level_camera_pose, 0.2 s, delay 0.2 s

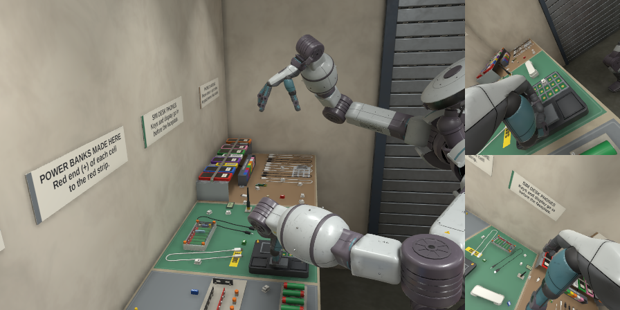R 177 289 1476, 1 100 0, -98 0 20, 119, tips 21 -14 152, 30 130 154, 6 130 155. L 121 727 1079, 0 100 0, -21 0 -98, 0, tips 24 -45 132, 28 -68 134, 9 -54 92. Base. Camera 773, -1 31 95, 100 4 0
R544572619501600500402500520119t500500500i500500500m500500500 L530682520500600500479500402000t500500500i500500500m500500500 B500500500

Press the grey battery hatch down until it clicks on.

L530683520t500499501i500497501m500500501
